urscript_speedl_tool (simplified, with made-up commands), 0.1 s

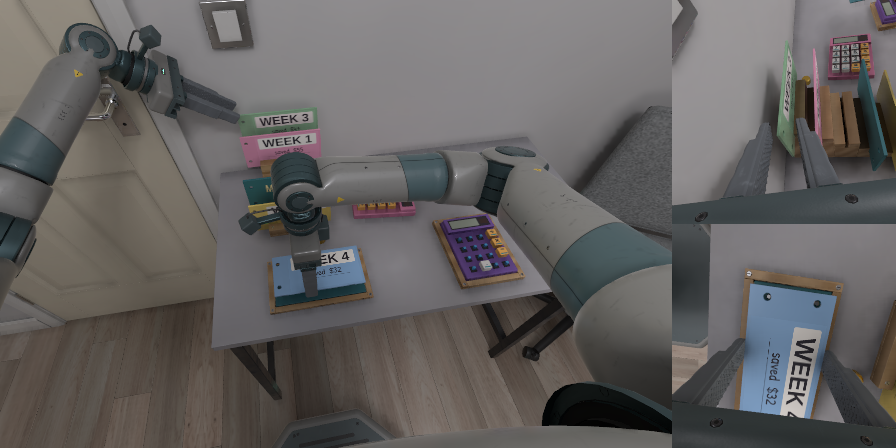R -57 602 337, 0 100 0, -17 0 99, 91. L -235 427 641, 67 65 35, 33 15 -93, 30. Base. Head -10 53. Camera 658, 0 80 60, 100 0 0

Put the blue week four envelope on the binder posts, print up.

right: speedl(in_tool([-0.002, 0.004, 0.007, 0.00, 0.00, 0.00]), a=5)
right: rq_move(83)
left: speedl(in_tool([-0.001, 0.000, 0.032, 0.00, 0.00, 0.00]), a=5)
left: rq_move(196)
set_base([0.000, 0.000, 0.00])
set_head([0.00, 0.00])
